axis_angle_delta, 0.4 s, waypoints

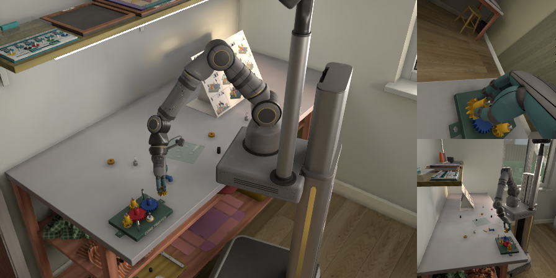R 325 302 94, 0 -1 -100, -35 94 -1, 11, tips 12 28 104, 20 50 106, 5 53 105. Base. Camera -271 1338 1110, 31 -76 -57, -92 -38 0

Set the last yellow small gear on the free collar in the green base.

position: 0.9 8.6 -0.9; rotation: 0.83 -0.52 -0.18 0.5; gripper: 0.0; thumb: 0.1 1.0 -0.3; index: -0.1 -0.4 -0.1; middle: 0.0 -0.5 -0.2
base: 0.0 0.0 0.1
